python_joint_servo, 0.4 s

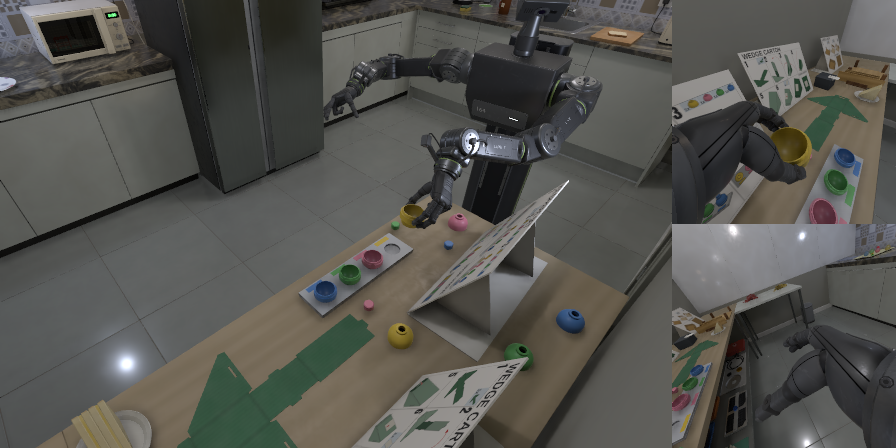R joints -31 72 39 123 56 -42 96, 506 -388 232, 59 60 -53, 71 -70 0, 81, tips 13 -11 103, 20 89 104, 5 90 105, -8 34 56, -18 33 50. L joints 77 1 -42 42 13 -64 93, 799 82 232, 51 -42 -75, -64 -77 0, 53, tips 13 -6 105, 20 -71 105, 5 -72 105, -9 -35 47, -18 -35 43. Torso joints 711. Base. Camera 1449 408 796, -58 -50 -65, -66 75 0
right.servo_j([-0.541, 1.262, 0.676, 2.148, 0.980, -0.739, 1.668])
right.gripper.move(0.081)
right.move_thumb(0.013, -0.011, 0.103)
right.move_index(0.020, 0.089, 0.104)
right.move_middle(0.005, 0.090, 0.105)
right.move_ring(-0.008, 0.034, 0.056)
right.move_little(-0.018, 0.033, 0.050)
left.servo_j([1.350, 0.026, -0.727, 0.729, 0.220, -1.124, 1.627])
left.gripper.move(0.053)
left.move_thumb(0.013, -0.006, 0.105)
left.move_index(0.020, -0.071, 0.105)
left.move_middle(0.005, -0.072, 0.105)
left.move_ring(-0.009, -0.035, 0.047)
left.move_little(-0.018, -0.035, 0.043)
torso.move(0.711)
base.move(0.000, 0.000, 0.000)

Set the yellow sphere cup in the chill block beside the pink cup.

right.move_thumb(0.013, -0.010, 0.103)
right.move_little(-0.018, 0.033, 0.051)
left.servo_j([1.095, 0.079, -0.769, 0.978, 0.198, -1.095, 1.596])
left.gripper.move(0.039)
left.move_thumb(0.014, -0.025, 0.103)
left.move_index(0.019, -0.062, 0.105)
left.move_middle(0.005, -0.062, 0.103)
